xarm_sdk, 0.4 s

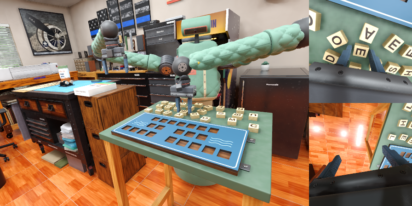R 590 -447 224, 0 0 -100, 0 100 0, 110. L 671 -87 22, 0 0 -100, -35 -93 0, 46. Base. Camera 1390 -45 297, -92 -24 -30, -22 97 -10
right.set_servo_cartesian([590.1, -447.5, 224.2, 180.0, -0.1, 180.0])
right.set_gripper_position(850)
left.set_servo_cartesian([671.5, -87.5, 22.0, -179.7, -0.1, -20.8])
left.set_gripper_position(354)
base.move(0.0, 0.0, 0.0)

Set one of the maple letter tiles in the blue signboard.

right.set_servo_cartesian([590.3, -447.1, 224.5, 179.9, -0.1, 180.0])
right.set_gripper_position(541)
left.set_servo_cartesian([672.5, -87.9, 22.6, -179.8, -0.2, -20.8])
left.set_gripper_position(184)
base.move(-0.1, -0.1, 0.0)
